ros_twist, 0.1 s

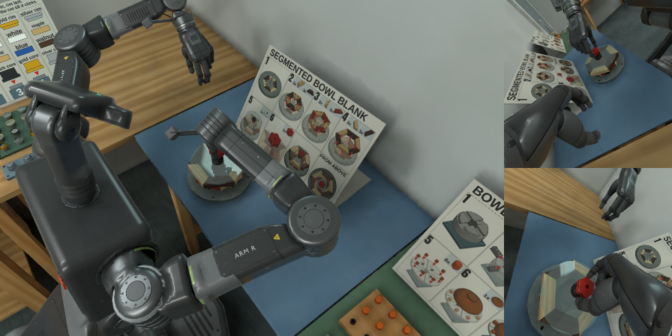R 383 85 123, 0 0 -100, 53 85 0, 29, tips 17 17 125, 14 77 125, 7 45 71, -10 41 63, -22 40 57. L 487 345 164, 0 1 -100, 1 100 1, 48, tips 15 -15 125, 23 -78 126, 6 -79 126, -10 -40 66, -21 -39 60. Base. Camera 59 -531 931, 36 50 -79, 80 -59 -1

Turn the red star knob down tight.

right_twist: {linear: {x: 0.000, y: 0.000, z: 0.000}, angular: {x: 0.00, y: 0.00, z: 0.00}}
right_gripper: {position: 0.025}
right_thumb: {thumb_x: -0.077, thumb_y: 0.037, thumb_z: 0.001}
right_index: {index_x: 0.071, index_y: -0.031, index_z: 0.000}
right_middle: {middle_x: 0.000, middle_y: 0.000, middle_z: 0.000}
right_ring: {ring_x: 0.000, ring_y: 0.000, ring_z: 0.000}
right_little: {little_x: 0.000, little_y: 0.000, little_z: 0.000}
left_twist: {linear: {x: 0.000, y: 0.000, z: 0.000}, angular: {x: 0.00, y: 0.00, z: 0.00}}
left_gripper: {position: 0.048}
left_thumb: {thumb_x: 0.000, thumb_y: 0.000, thumb_z: 0.000}
left_index: {index_x: 0.000, index_y: 0.000, index_z: 0.000}
left_middle: {middle_x: 0.000, middle_y: 0.000, middle_z: 0.000}
left_ring: {ring_x: 0.000, ring_y: 0.000, ring_z: 0.000}
left_little: {little_x: 0.000, little_y: 0.000, little_z: 0.000}
cmd_vel: {linear: {x: 0.000, y: 0.000}, angular: {z: 0.00}}
